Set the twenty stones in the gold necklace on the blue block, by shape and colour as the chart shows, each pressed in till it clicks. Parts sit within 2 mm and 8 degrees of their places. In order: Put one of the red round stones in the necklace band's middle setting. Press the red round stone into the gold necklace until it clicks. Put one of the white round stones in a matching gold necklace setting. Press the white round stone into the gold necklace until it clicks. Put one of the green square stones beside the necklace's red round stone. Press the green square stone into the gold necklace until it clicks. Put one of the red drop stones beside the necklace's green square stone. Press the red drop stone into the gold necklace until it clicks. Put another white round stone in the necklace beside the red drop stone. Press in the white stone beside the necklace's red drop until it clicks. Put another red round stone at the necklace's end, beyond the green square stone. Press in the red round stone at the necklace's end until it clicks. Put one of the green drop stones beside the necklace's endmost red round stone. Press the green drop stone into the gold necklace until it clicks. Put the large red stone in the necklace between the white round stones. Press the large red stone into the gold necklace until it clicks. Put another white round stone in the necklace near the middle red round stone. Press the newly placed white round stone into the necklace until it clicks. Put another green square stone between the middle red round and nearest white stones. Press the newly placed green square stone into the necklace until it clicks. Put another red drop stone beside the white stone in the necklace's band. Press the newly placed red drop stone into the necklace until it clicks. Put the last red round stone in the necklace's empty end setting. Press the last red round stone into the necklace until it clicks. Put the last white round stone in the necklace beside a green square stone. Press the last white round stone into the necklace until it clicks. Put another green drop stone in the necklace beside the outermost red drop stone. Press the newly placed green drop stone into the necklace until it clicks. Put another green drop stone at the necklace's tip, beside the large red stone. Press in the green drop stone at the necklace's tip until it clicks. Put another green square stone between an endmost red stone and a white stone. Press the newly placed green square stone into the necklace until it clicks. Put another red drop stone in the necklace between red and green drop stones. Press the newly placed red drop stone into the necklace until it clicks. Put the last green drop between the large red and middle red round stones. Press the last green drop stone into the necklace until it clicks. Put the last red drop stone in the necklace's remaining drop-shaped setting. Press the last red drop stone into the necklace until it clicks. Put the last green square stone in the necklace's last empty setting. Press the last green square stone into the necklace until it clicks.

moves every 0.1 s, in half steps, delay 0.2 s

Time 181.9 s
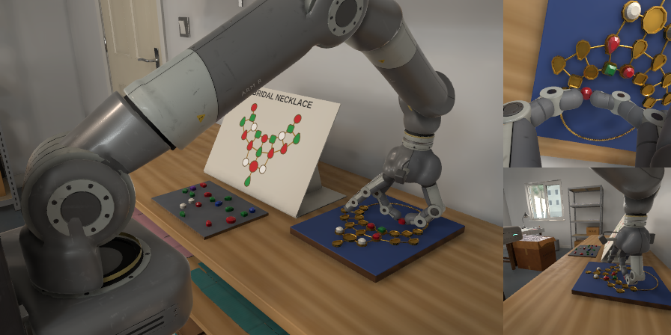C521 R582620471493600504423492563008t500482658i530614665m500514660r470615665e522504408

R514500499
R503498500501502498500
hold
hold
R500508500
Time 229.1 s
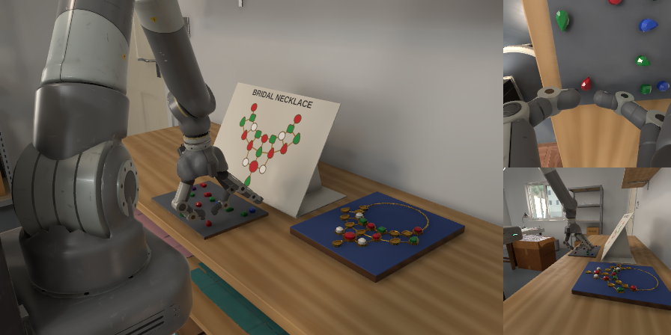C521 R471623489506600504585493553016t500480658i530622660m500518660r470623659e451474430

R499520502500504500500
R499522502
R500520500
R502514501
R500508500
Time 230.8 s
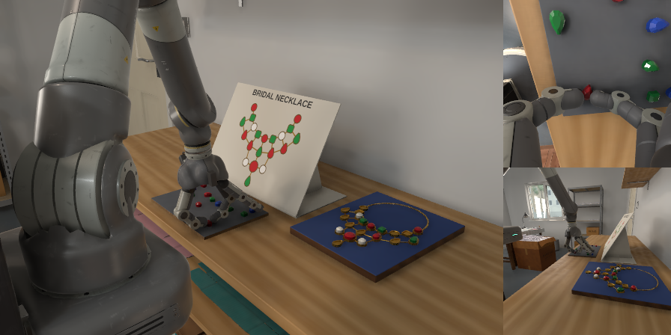C521 R471628490506600504586493551007t500483658i530621660m500514661r470623659e451477434

R501484498
R501474498i500502498r500502498
R511472499500506500500i500501499r500501499
R528476501500518500500
R552484494499530502500i500497502
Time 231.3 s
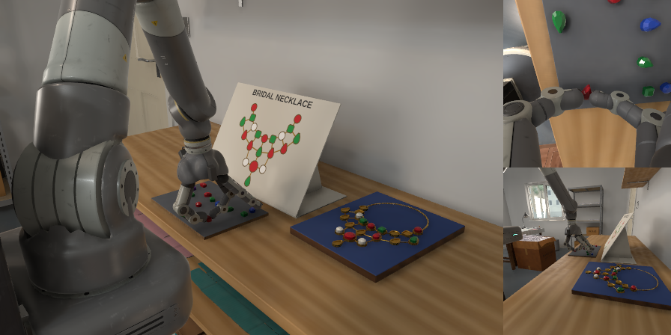C521 R471624490506600504586493551006t500483658i530619662m500513660r470618663e451476431

R578492485500540500500
R600498472500548500500
R611500463500552500500i500498502
R618498464500554500500
R624496469500558500500
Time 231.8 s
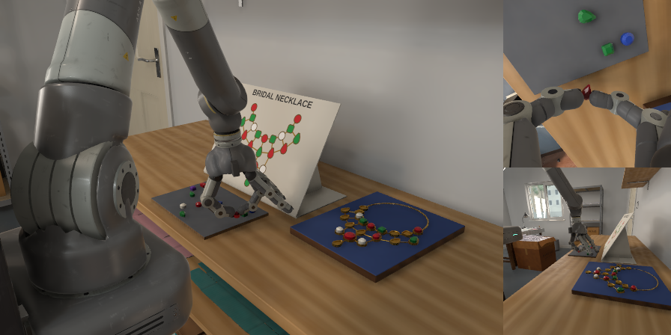C521 R491621485507600501598493517006t500483658i530616664m500513660r470616664e456475430

R628496480501558498500i500502498
R629498494500558497500
R623498510498554499500
R617496523500548500500i500499501
R604498529501538498500
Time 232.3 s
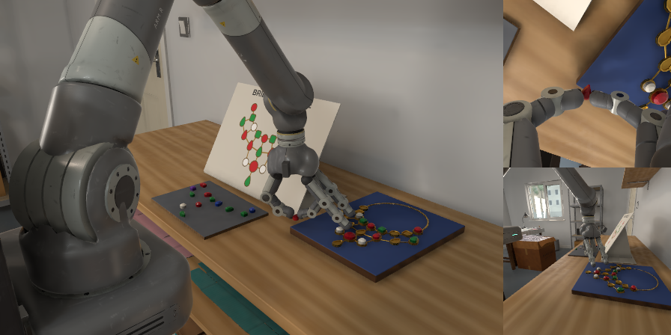C521 R525620480506600497593493463006t500483658i530616664m500513660r470616664e468480434

R586500532501528498500
R568502529501518498500i500500499
R546504521501510498500i500502498
R525504511i500501499
Ri500499501
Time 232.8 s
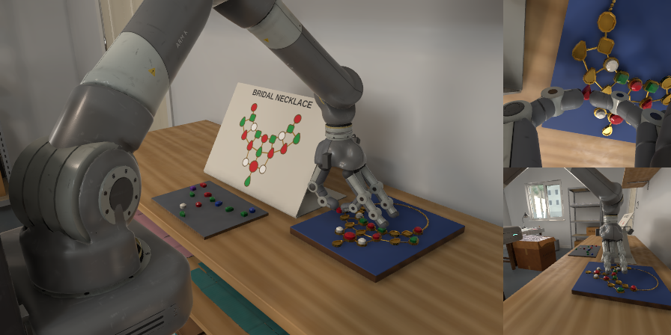C521 R549620488505600496578493438006t500483658i530615665m500513660r470616664e480494443

hold
hold
R500500500
hold
R500506500
R499514502500502500500
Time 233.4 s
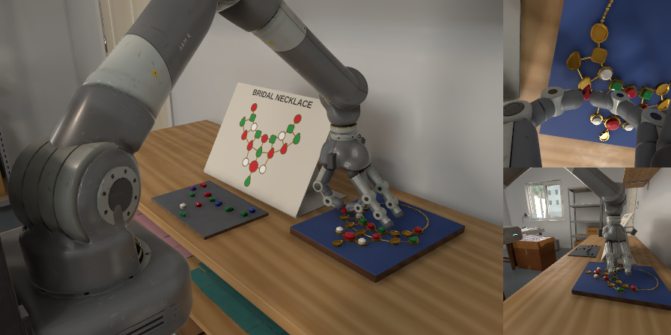C521 R551621488505600496578493437006t500483658i530614665m500513660r470616664e482496444

R500516503
R502512501
R500508500
R498508499
hold
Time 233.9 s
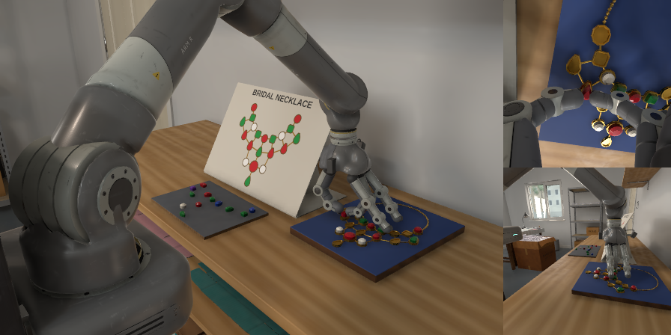C521 R552624489505600496577493437006t500483658i530614665m500513660r470616664e482497445

hold
hold
R500502500t500501499m500498499r500502498
Rt500501500m500499500r500501499
Rt500499500m500501500r500501500
R500498500t500497500m500502500
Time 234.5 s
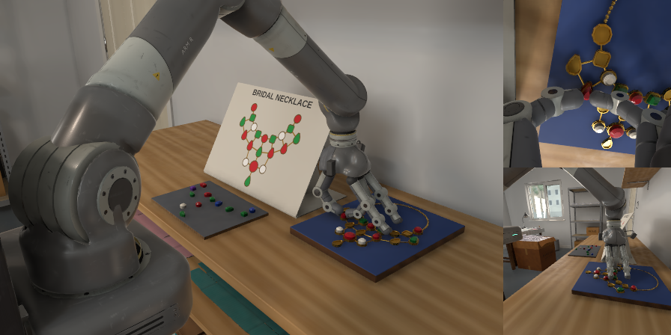C521 R551625489505600496577493437006t500483658i530614665m500513660r470615665e482498445

R501492498t500496500m500504500
R504488498i500502499m500505500r500503498
R512488492i500506495r500506496
R520490486i500507494m500502500r500507495
R520496486i500507494r500505495
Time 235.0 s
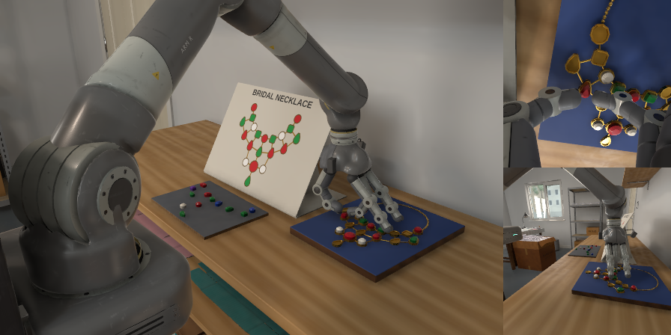C521 R552623488505600496577493437014t500480658i530616665m500517660r470617664e482497444

R515504489r500504496
R505514494i500503497
R500518500i500502498
R497522500i500501499r500501499
R498524499
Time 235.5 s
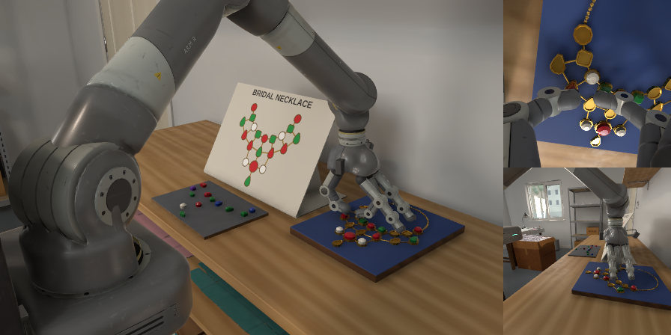C521 R555623486505600496577494437015t500480656i530623658m500518660r470624658e485497443

R500522497t500498504
Rt500497505
Rt500496506
Rt500495507
Rt500495508
R503514497t500494508
R503508497t500493509
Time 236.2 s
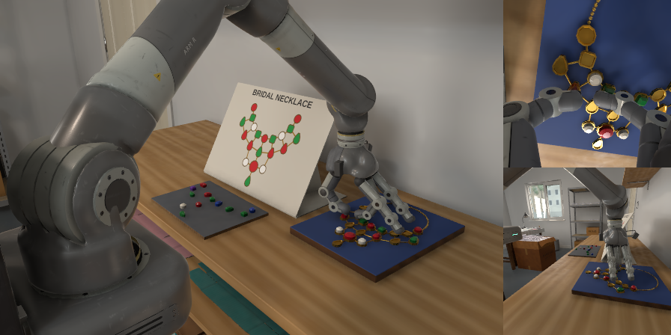C521 R555624486505600497577494437012t500482654i530624657m500518660r470624657e485498443

R501502496
R497496497t500493507
R480492496497502500500
R457490492498504499500
R434492491498508499500t500497501
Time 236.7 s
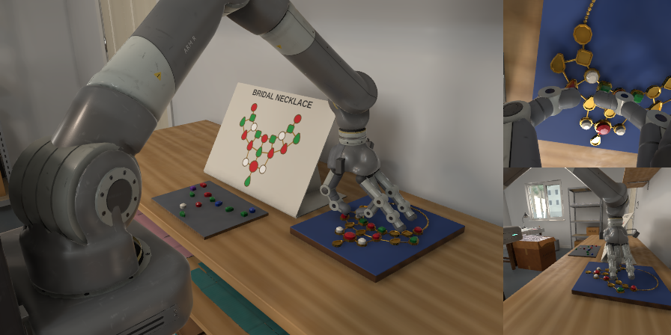C521 R555622485505600497577494436016t500479661i530624657m500518660r470624657e485497443

R416494491498514499500t500502497
R397494501498520499500t500504495
R383492513500522500500
R382492528499522502500
R388496539499520502500
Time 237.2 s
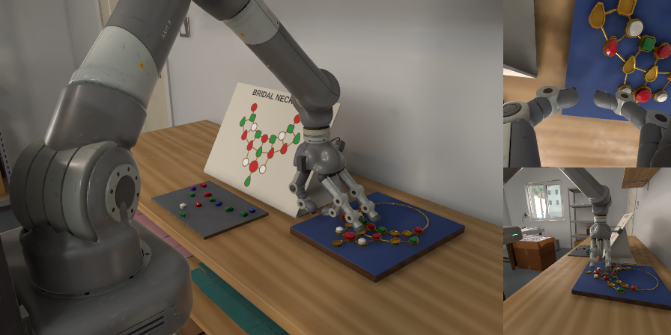C521 R532620485505600496568493427017t500478660i530624657m500518660r470624657e471488442

R388500551499512502500t500501499
R387502559e429508516
R387504561499498502500e432512515
R386506560500492500500e439512513
R385508557500488500500e444510510
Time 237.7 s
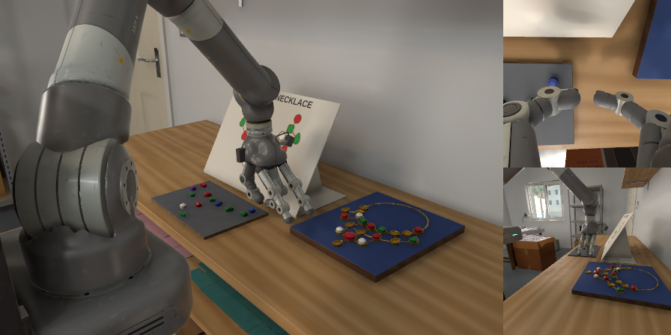C521 R501620497504600495559493420015t500480658i530624657m500518660r470624657e451486443

R385508554500488500500
R393506548500492500500
R405502540
R430504530
R453510521
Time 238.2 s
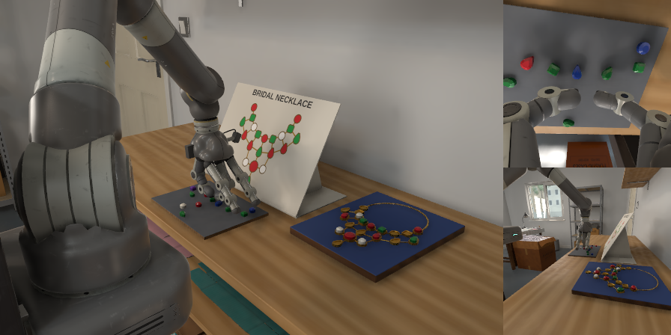C521 R470621512505600495565492425015t500480658i530624657m500518660r470624657e435490446

R478510510
R495502503
hold
hold
R500510500
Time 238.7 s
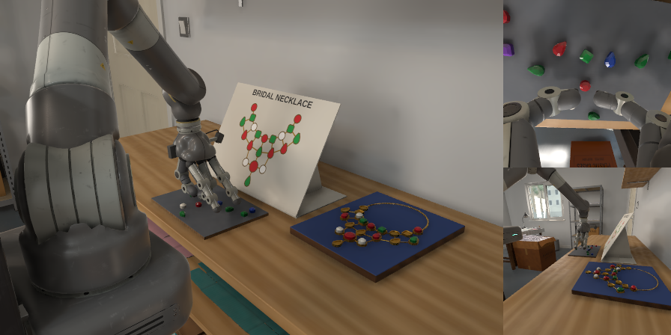C521 R462623516505600495565493425015t500480658i530624657m500518660r470624657e429492448

R500518500
R500522500
R500520500
R500514500
R500508500
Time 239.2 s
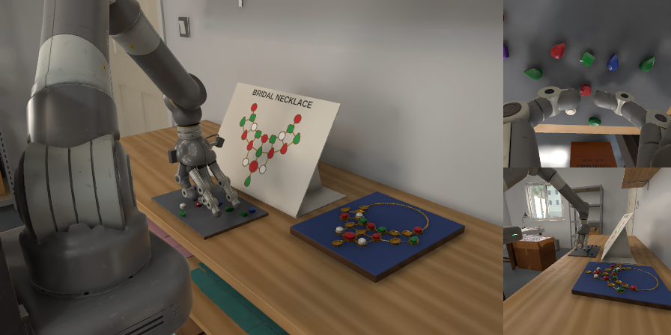C521 R462627516505600495565493425015t500480658i530624657m500518660r470624657e430494449

R500504500
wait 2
Rt500504500m500496500
Rt500505500m500495500
Rm500495500
Rt500504500m500495500
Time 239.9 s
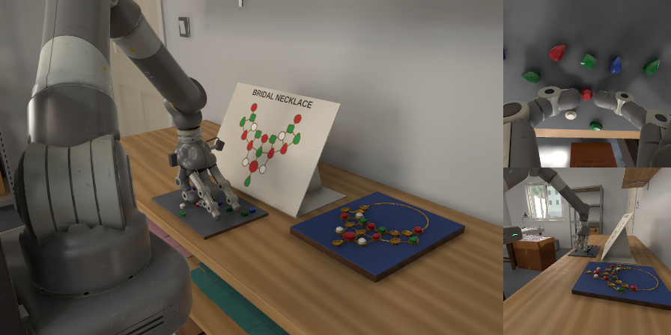C521 R462628516505600495565493425014t500480658i530624657m500518660r470624657e430495450

Rt500500499i500498502m500497498r500498502
Ri500495504r500496504
R500500500499502502500i500493506r500495504
R500496500i500494505m500499499r500493506
R501490498t500502499i500495504m500498499
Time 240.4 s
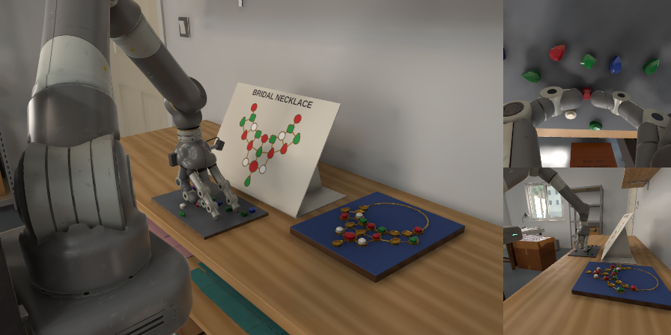C521 R461628516505600495565493425009t500482658i530621660m500514660r470622659e430495450

R500480500i500496503r500495504
R503472500
R516472493
R534478482
R556488469
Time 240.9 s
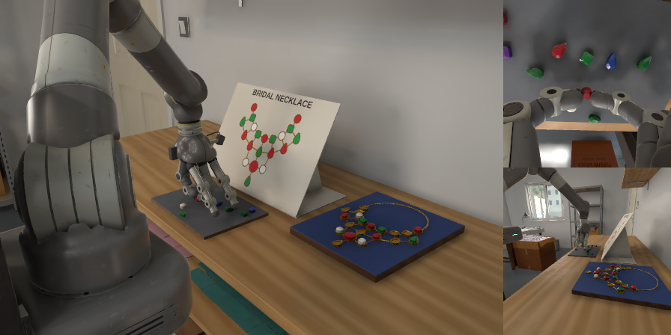C521 R462623516504600495565493424009t500482658i530615665m500514660r470615665e430493448

R575496459
R593500450500502500500
R602498445
R602498442500502500500
R603496444500502500500
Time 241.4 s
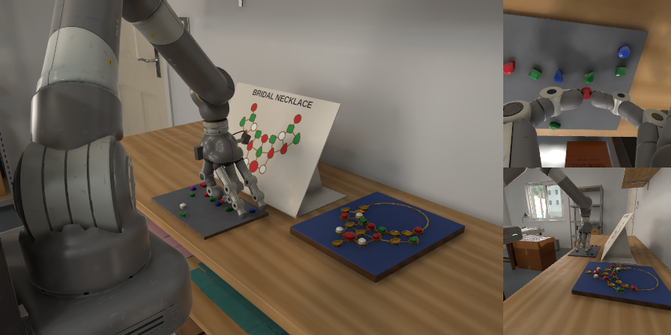C521 R482621506504600495564493424009t500482658i530615665m500514660r470615665e438488445

R603498444
R605498445498502499500
R605498448
R607498452500502500500
R612500459
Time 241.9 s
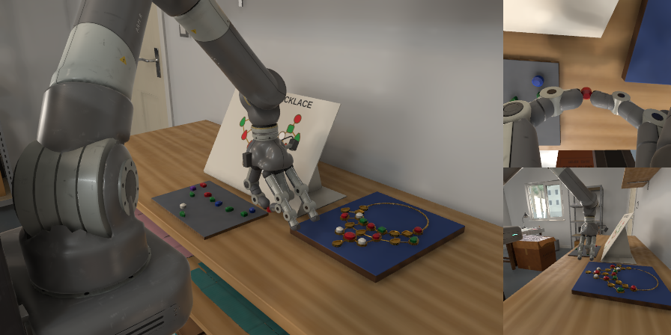C521 R510621490504600494563493423009t500482658i530615665m500514660r470615665e454485443

R614500468500502500500
R612498485
R611496503501502498500
R604496526500504497500
R596500548
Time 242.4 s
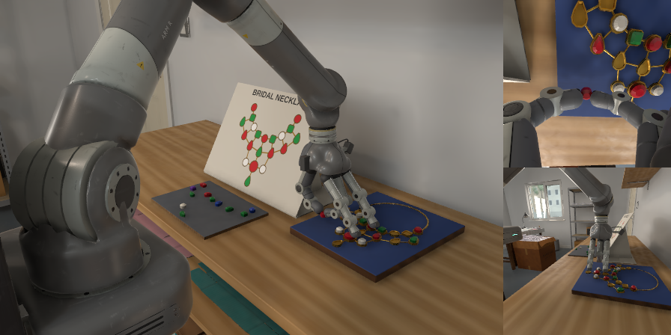C521 R541620482503600494562494422009t500482658i530615665m500514660r470615665e472490443

R580502563500504500500
R563504565501504498500
R543504555501504498500
R523502541
R512500523
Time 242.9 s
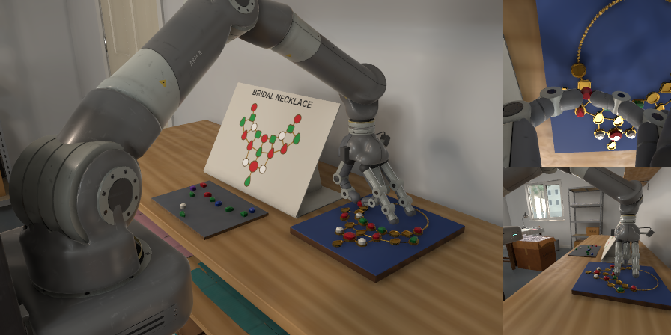C521 R563621496504600493559493420009t500482658i530615665m500514660r470615665e487507449

hold
hold
hold
R500508500503500500500
R500514500
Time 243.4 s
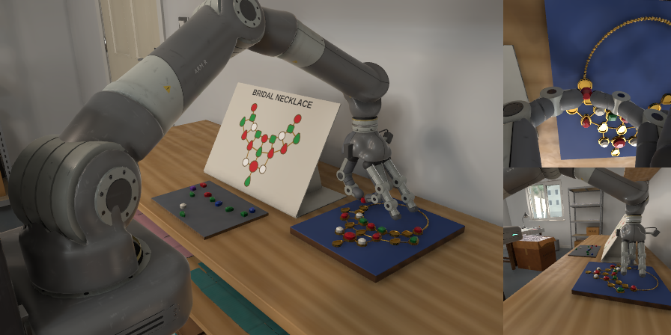C521 R565621500504600494559493419009t500482658i530615665m500514660r470615665e490513451

R500514500
R500512500
R500510500
R500508500
R500504500
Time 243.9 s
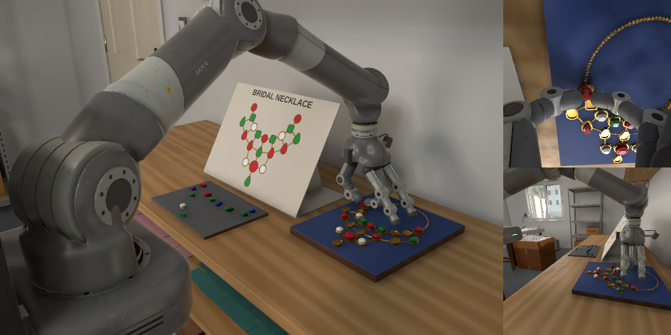C521 R565624500504600495559494419009t500482658i530615665m500514660r470615665e490514451

Rm500499500
hold
hold
R500502500t500501500
Rt500499500m500500499
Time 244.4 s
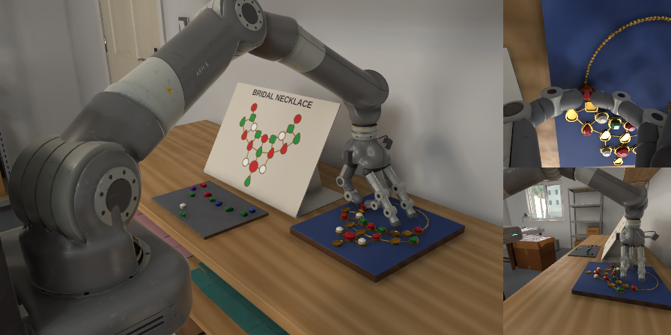C521 R565625500504600495559494419009t500483658i530615665m500514660r470615665e490514451

Rt500498500m500501500
R500498500t500497500m500503500
R500492497
R501486496i500502498r500502498
R508488488i500506495r500506495
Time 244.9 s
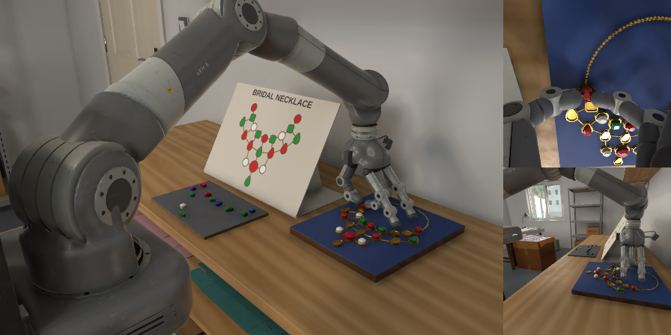C521 R565624500504600495559494419012t500481658i530615665m500516660r470615665e490514451

R514492480i500508494m500501500r500508494
R517498480i500507494r500507494
R512502486i500504496r500505496
R504512495
R498518499i500505496r500504496
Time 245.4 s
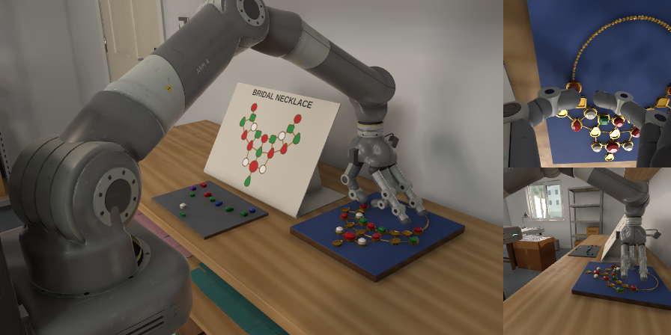C521 R568622497504600495559494419015t500480658i530623659m500518660r470623659e491512450

R497522500i500505496r500503497
R499524502
R500522500t500498504i500503497r500504496
Rt500496505
Rt500495506
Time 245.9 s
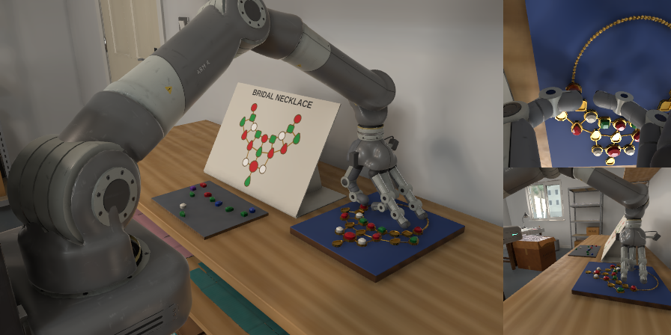C521 R568624497504600496559494419012t500482654i530624658m500518660r470622660e492513450

Rt500495507
Rt500494508
R501514496t500493509
R501508496
R500502497t500492508
R497496497
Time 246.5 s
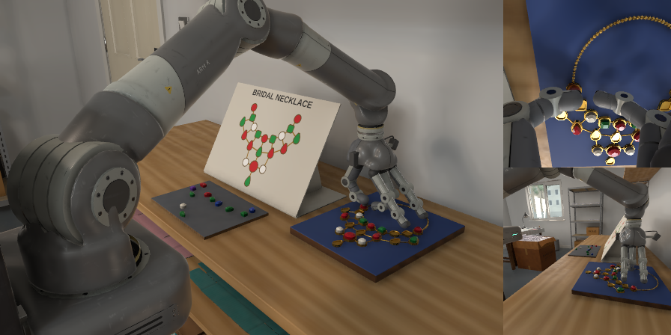C521 R568624497504600496559495419012t500483655i530625657m500518660r470622660e492513449

R483492489497496500500
R466492479497492500500
R444494460498490499500t500498501
R428496446498490499500t500502497
R409494446t500504495
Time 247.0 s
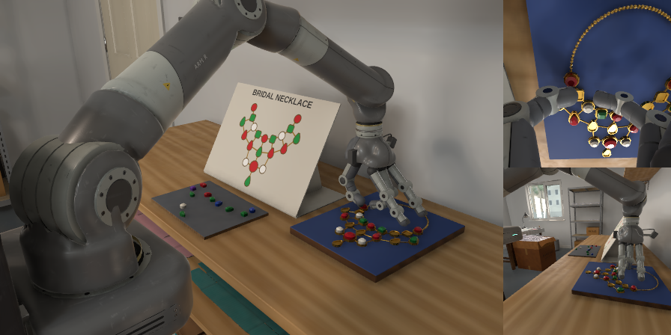C521 R565622494504600495561494421019t500475663i530625657m500518660r470622660e489508448

R394492454500502500500t500504495
R385494478499510502500t500503497
R381494501499516502500
R380496521497518500500
R377496530497516500500
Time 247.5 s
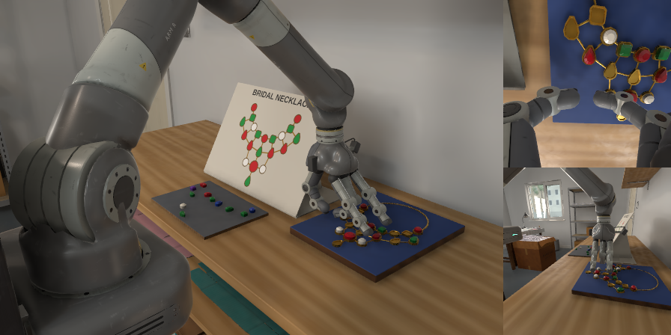C521 R539620482505600496562494422016t500479658i530625657m500518660r470622660e472489442

R379498536499512502500
R381500541499510502500
R383502545499510502500
R383504545499508502500
R386506547500506500500
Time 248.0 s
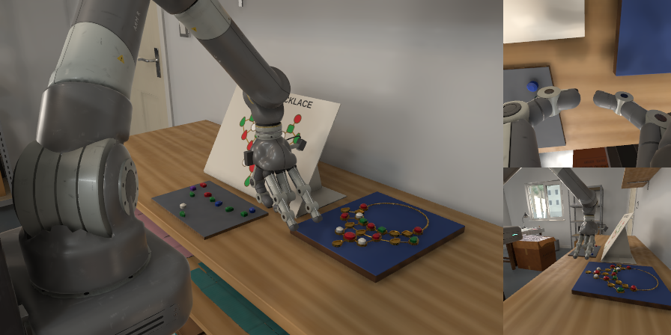C521 R506619490504600495551493414015t500479658i530625657m500518660r470622660e451484442

R386506550500504500500
R386506550499504502500
R388506551500504503500
R399504548502504501500
R412502541
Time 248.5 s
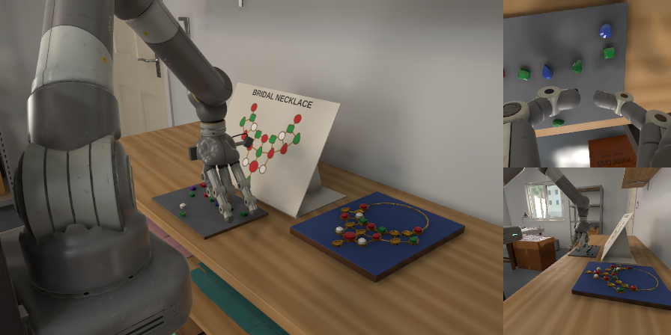C521 R474621504504600494545493411015t500479658i530625657m500518660r470622660e434487444

R433506532
R456510523
R480508512
hold
hold
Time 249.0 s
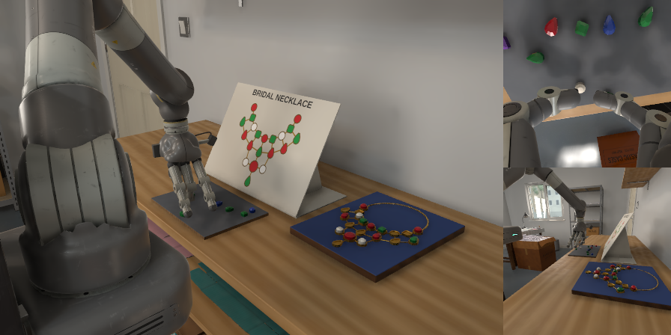C521 R453623514503600494543493410015t500479658i530625657m500518660r470622660e423492446

hold
R497508500500502500500
R499518502
R499522502
R500520500
